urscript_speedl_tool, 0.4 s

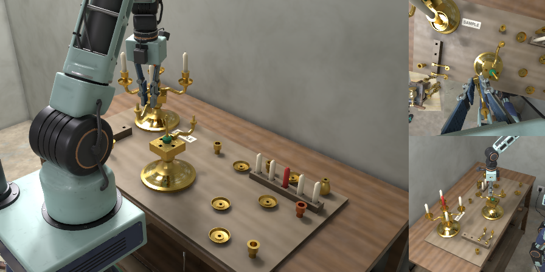R -151 551 1123, -1 100 2, 96 2 -28, 15. Base. Camera 1613, 1 51 86, 100 -1 0

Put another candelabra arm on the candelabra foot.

speedl(in_tool([-0.091, 0.095, 0.032, -0.02, -0.01, 0.67]), a=5)
rq_move(244)
set_base([0.000, 0.000, 0.000])
